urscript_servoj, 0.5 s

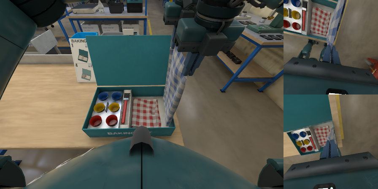R joints 111 27 -89 78 -76 101 -128, 515 -126 374, 6 1 -100, 1 -100 -1, 3. L joints 118 -8 -85 81 -69 95 -88, 354 -132 372, 10 0 -99, 3 -100 1, 4. Torso joints 426. Base. Head 0 49. Camera 107 0 551, 66 0 -75, 0 -100 0
servoj([1.9373, 0.4685, -1.5513, 1.3671, -1.3199, 1.7701, -2.2262]) # right
rq_move(249) # right
servoj([2.0519, -0.1344, -1.4839, 1.4111, -1.2071, 1.6551, -1.5358]) # left
rq_move(245) # left
set_torso([0.426])
set_base([0.000, 0.000, 0.0000])
set_head([-0.0003, 0.8511])

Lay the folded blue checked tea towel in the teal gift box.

servoj([1.8503, 0.5122, -1.5800, 1.4409, -1.3672, 1.6951, -2.2153]) # right
rq_move(255) # right
servoj([1.9648, -0.1457, -1.5504, 1.4645, -1.2666, 1.5680, -1.4968]) # left
rq_move(240) # left
set_head([0.0027, 0.8511])
